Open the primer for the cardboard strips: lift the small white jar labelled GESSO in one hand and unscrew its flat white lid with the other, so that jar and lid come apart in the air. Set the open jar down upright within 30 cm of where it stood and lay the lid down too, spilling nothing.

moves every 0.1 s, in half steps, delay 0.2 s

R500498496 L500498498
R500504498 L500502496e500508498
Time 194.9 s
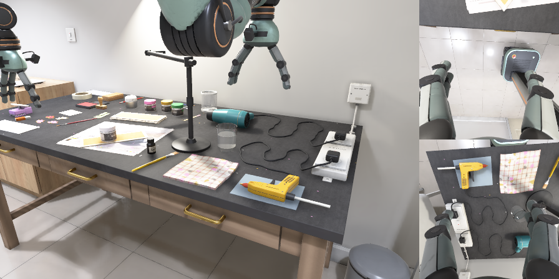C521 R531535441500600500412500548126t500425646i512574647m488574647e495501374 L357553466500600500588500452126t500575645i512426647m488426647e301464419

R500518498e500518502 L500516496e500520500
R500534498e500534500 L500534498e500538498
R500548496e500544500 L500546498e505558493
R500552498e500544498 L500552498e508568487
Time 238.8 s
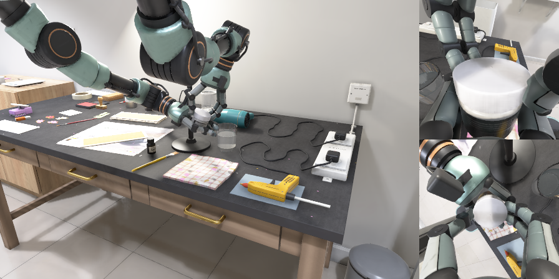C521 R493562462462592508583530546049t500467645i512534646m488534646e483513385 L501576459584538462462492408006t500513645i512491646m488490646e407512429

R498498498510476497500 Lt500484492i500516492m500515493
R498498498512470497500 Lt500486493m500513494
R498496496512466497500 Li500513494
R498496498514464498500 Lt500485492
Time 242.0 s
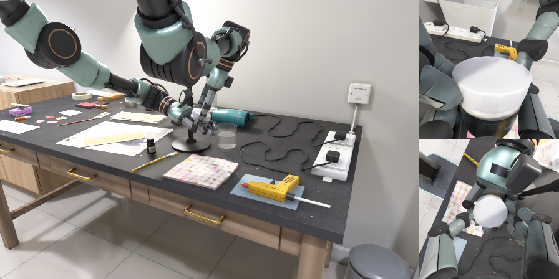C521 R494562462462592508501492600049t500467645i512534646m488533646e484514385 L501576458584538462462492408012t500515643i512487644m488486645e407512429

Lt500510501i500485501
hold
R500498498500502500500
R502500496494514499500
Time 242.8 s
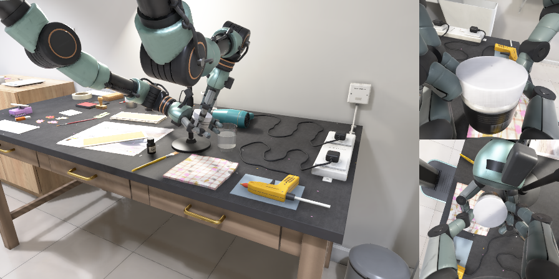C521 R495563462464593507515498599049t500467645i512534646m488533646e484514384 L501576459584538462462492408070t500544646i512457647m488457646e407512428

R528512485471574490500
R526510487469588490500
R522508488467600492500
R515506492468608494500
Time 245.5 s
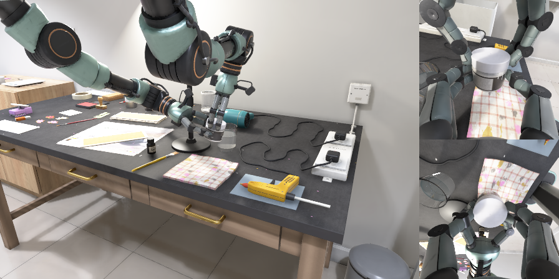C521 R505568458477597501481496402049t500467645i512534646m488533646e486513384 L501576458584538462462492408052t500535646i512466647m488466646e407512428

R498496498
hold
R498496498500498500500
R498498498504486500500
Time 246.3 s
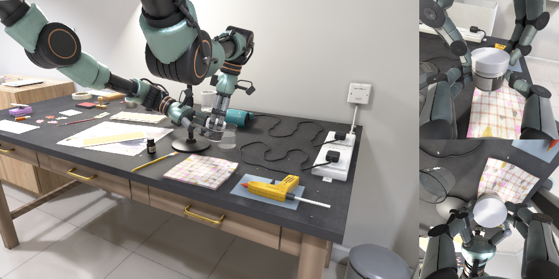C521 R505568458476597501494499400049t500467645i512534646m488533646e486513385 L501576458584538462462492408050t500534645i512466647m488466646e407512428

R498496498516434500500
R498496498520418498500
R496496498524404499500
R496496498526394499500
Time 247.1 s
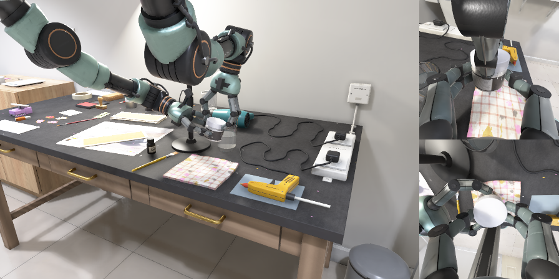C521 R504567458476597500589522461049t500467645i512534646m488533646e486513385 L501576459584538462462492408050t500534645i512466647m488466646e407512428

R498496496528384499500
R498496496528386499500
R498496498528384499500
R498496498528384499500
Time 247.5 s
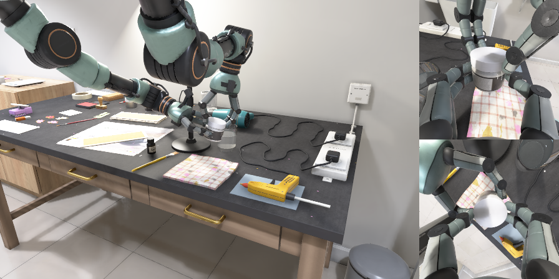C521 R504567458477597501588520543049t500468645i512534646m488534646e485514384 L501576459584538462462492408050t500534645i512466647m488466646e407512428

R498496496528384499500
R500496496528384499500
R500496496526384499500
R500496498526386499500
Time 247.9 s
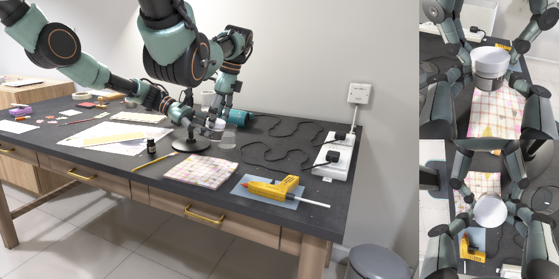C521 R504567457477597502526504596049t500468645i512534646m488534646e485514384 L501576459584538462462492408050t500534645i512466646m488466646e407512428

R500496498526384499500
R500498498528384499500
R500498498528386499500
R500496498528384499500
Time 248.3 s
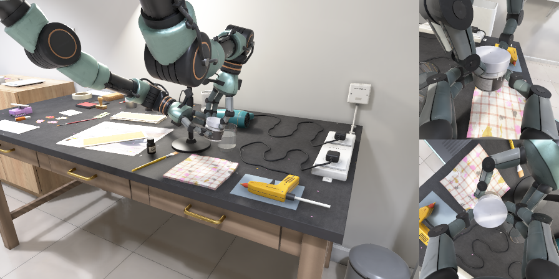C521 R505567457476597501448486584049t500467645i512534646m488534646e486514384 L501576458584538462462492408050t500534645i512466646m488466646e407512428

R500496500529382497500
R498496500527388497500
R498496500529384497500
R498496500528386499500
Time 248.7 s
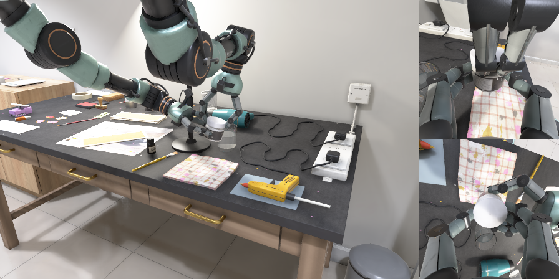C521 R505567458476597501404476515049t500467645i512534646m488533646e486513384 L501576458584538462462492408050t500534645i512466646m488466646e407512428

R498496498528386499500
R500492498524400499500
R500490498520418498500
R500492500512452499500
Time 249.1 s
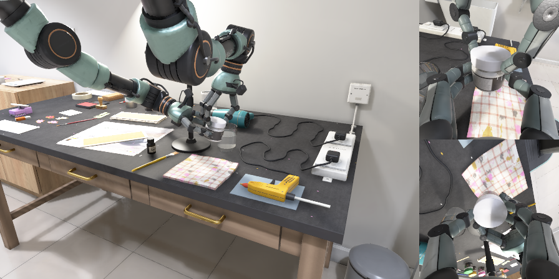C521 R505567458476597501425482437049t500467645i512534646m488533646e486513384 L501576458584538462462492408050t500534645i512466647m488466646e407512428

hold
hold
hold
R507482495
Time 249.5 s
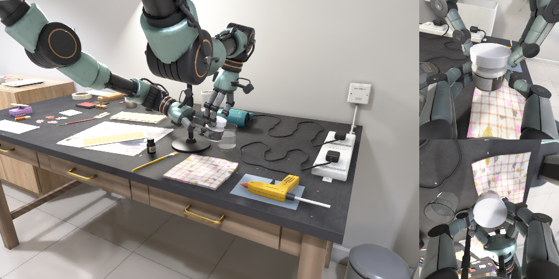C521 R505566458476597501446488417049t500467645i512534646m488533646e486513385 L501576459584538462462492408050t500534645i512466646m488466646e407512428

R517466490500502500500 L494496497
R539466476496516500500 L480494502500504500500
R557474463490534499500 L461494509498506498500
R561486459488550499500t500529491 L437494519498510496500
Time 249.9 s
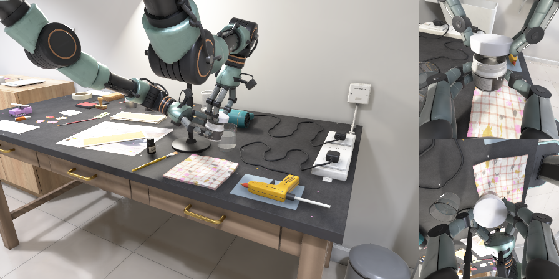C521 R508562457476597501445487418049t500467645i512534646m488533646e487513384 L500576459584538462462492408050t500534645i512466646m488466646e407512428

R555496464486560496500 L418494526497510496500
R548502466484562496500 L397496536499508494500
R544504467485562494500 L382496544499502492500
R544506467487564494500 L373498549501494492500
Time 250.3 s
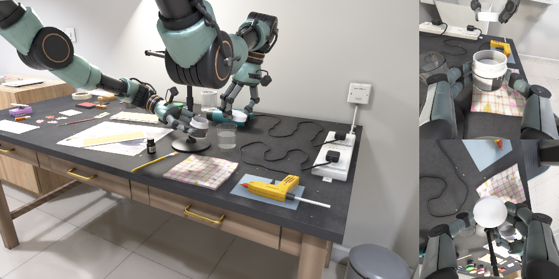C521 R521560449478598501418482445049t500467645i512534646m488533646e495514380 L486575464583536456456492411050t500534645i512466646m488466646e401514431

R544510467489564495500 L375500553501486490500
R544514465489564495500 L374504557503476490500
R544516465489566495500 L378506562503466490500
R544518469489564495500 L384508561505456491500
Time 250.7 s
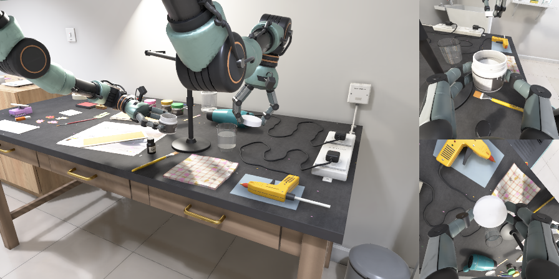C521 R530562443482598501402482489049t500467645i512534646m488533646e500516374 L461575475587531462462495408050t500534645i512466646m488466646e385518433

R544518469489564495500 L386510563505446489500
R542518469491564495500 L397510556505442489500
R542518467493564495500 L409508550505440491500
R544520467493564495500 L420506543503440492500
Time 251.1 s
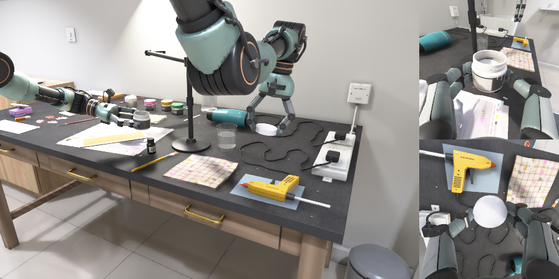C521 R540566437486599500408487536049t500467645i512534646m488533646e505516369 L436578489597525494494500400050t500534645i512466646m488466646e364522427

R546520467493566495500 L427508538503438494500
R544520469493566495500 L433508536503438494500
R542518469495564493500 L438508533503438494500
R544520469495566493500 L440510529501438494500t500470490m500526493
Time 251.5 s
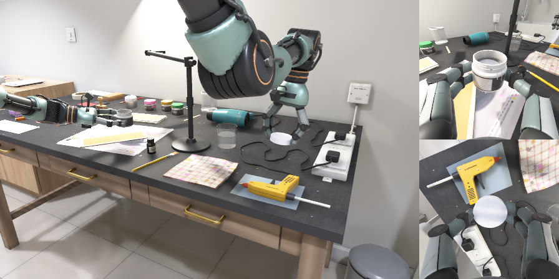C521 R549570430489599500434493575049t500467645i512534646m488533646e510516364 L420579499591521535535502407050t500534645i512466646m488466646e350524415

R542520469495566495500 L445514522501440494500
R544518469495566495500 L452522516500446496500
R544518469497566494500 L460534511500456498500
R544520469497566494500 L473548505500470500500
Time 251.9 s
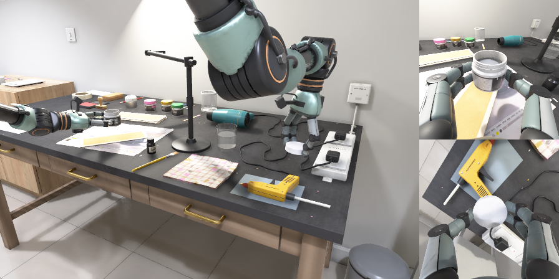C521 R558575424493600500475498597049t500467645i512534646m488533646e514515360 L407582506570517570571500429050t500534645i512466646m488466646e346525404

R542524467499564494500 L488554501500484500500
R546538467499564494500 L496546500500492498500
R544554467499558494500 L498530500
R533566474500542496500 L500520498
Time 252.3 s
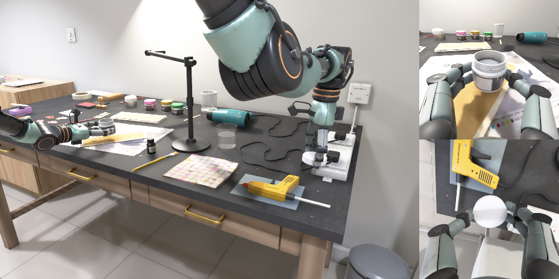C521 R568580418497600500521500598049t500467645i512534646m488533646e518514357 L402592508556517581582500443050t500534645i512466646m488466646e352527403

R520568482500522498500 L500514498
R507554493500510498500 L500506498
R500536498500506498500
R498516500
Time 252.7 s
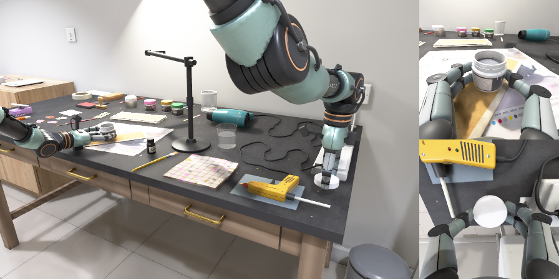C521 R574594413499600500546501589049t500467645i512534646m488533646e520512359 L402596508555516582583499444050t500534645i512466646m488466646e356527408

L498498498
hold
hold
R498498498
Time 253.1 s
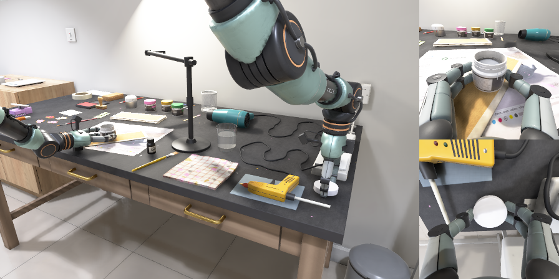C521 R574597414500600500548500588049t500467645i512534646m488533646e521511362 L402596507556517582583499444050t500534645i512466646m488466646e357527408

hold
L500500500
L500500502
hold
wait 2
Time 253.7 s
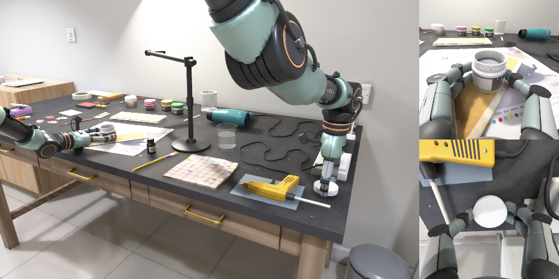C521 R574597413500600500548500588049t500467645i512534646m488533646e520511362 L402597508555517582583499444050t500534645i512466646m488466646e357527409

hold
R498500498 L498498498
R498504498 L498500498t500477494i500519496m500520495
R498508498 Lt500492499i500507499m500507499
R500508500 Lt500501500i500499500m500499500
R500508500 Lt500502500i500498500m500498500
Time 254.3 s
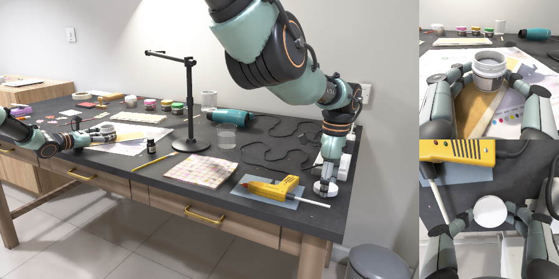C521 R574598413500600500548500588049t500467645i512534646m488533646e520511362 L402597508556517581583499444051t500534645i512466647m488466646e357527409

R498498498 Lt500503500i500497500m500497500
Lt500503500i500496500m500496500
Lt500511500i500490500m500489500
Lt500509500m500491500
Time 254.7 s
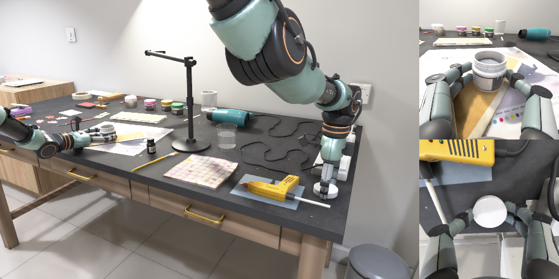C521 R574599414500600500548500588049t500467645i512533646m488533646e521510363 L401597508556516582583499444056t500537645i512464647m488464646e358527409

hold
hold
Rt500526492i500479494m500479494
Rt500511498i500491498m500491498
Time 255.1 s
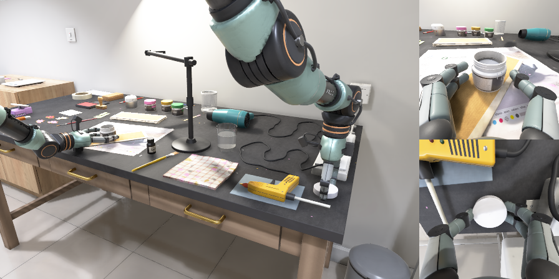C521 R574599413500600500548500588049t500467645i512533646m488533646e521510363 L402597508556517582583499444074t500546645i512455647m488455647e358527409

Rt500499500i500501500m500501500
Rt500498500i500502500m500502500
Rt500497500i500503500m500503500
Rt500497500i500504500m500504500
Rt500493500i500507500m500507500
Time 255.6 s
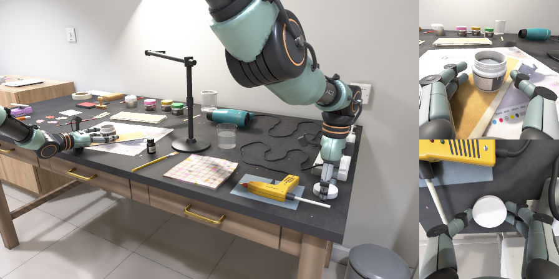C521 R574599413500600500548500588054t500464646i512535646m488535646e521510363 L402597508556517582583499444075t500547645i512454647m488454646e357527409

Rt500495500i500507501m500507501
Ri500506501m500507501
Ri500505501
Ri500503500
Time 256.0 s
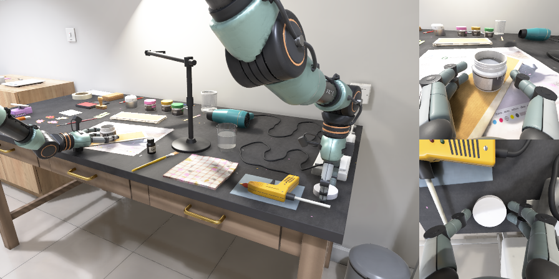C521 R574599413500600500548500588066t500458646i512541647m488541646e521510363 L402597508556517582583499444075t500547645i512454647m488454646e358527409

hold
Lt500502500i500498500m500498500
R498490500i500499500m500501500 L493494491t500508500i500493500m500493500
R498476500t500496500i500501500m500505500 L486488480t500507500
R500454498t500495500m500503500 L474480463
R498436496 L468472452
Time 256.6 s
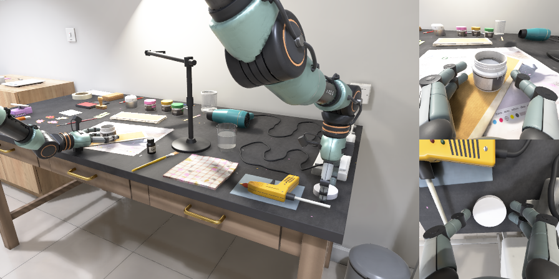C521 R574599414500600500548500588069t500458646i512545647m488544647e520511362 L401597507556517582583499444080t500549646i512452647m488452647e357527408

R498426496i500501500 L463464443
R498422498m500499500 L461458441
R500434500 L466462452
R498452500 L476472465
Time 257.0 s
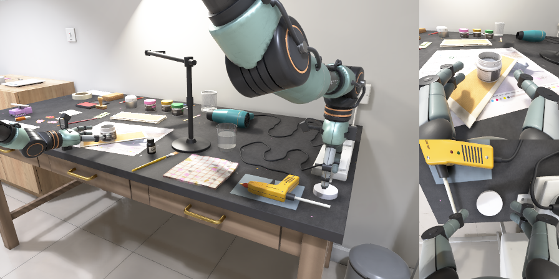C521 R574587413500600500548500588075t500454646i512545647m488547647e521513356 L395592498555517581583499444089t500554645i512448647m488448646e347526396

R500474500 L488484482
R500488500 L495494493
hold
L498498498
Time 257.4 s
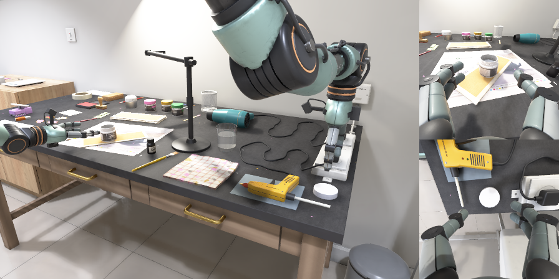C521 R574577413500600500548500588075t500453646i512545647m488546647e522512353 L390586491556517581583499444089t500554645i512448647m488448646e338523387

hold
hold
hold
hold
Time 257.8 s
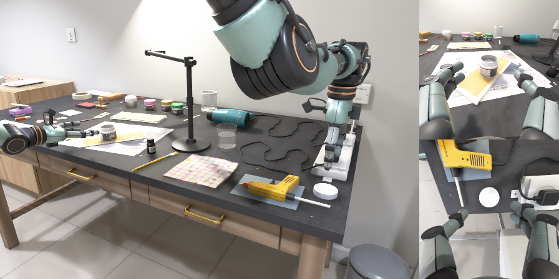C521 R574576414500600500548500588075t500453646i512545647m488546647e522512354 L390586491555517582583499444089t500554645i512448647m488448646e338523387

hold
hold
hold
hold
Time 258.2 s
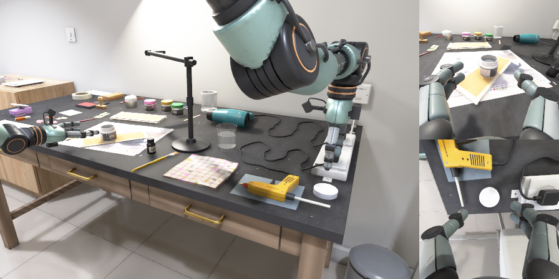C521 R574576413500600500548500588075t500453646i512545647m488546647e522512354 L390586491556517582583499444089t500554645i512448647m488448646e338523387

hold
hold
hold
hold
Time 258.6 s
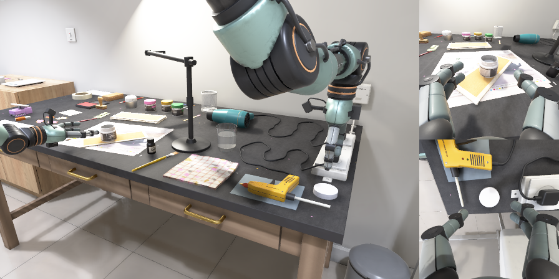C521 R574576413500600500548500588075t500453646i512545647m488546647e522512354 L390586491556517582583499444089t500554645i512448647m488448646e338523387

done
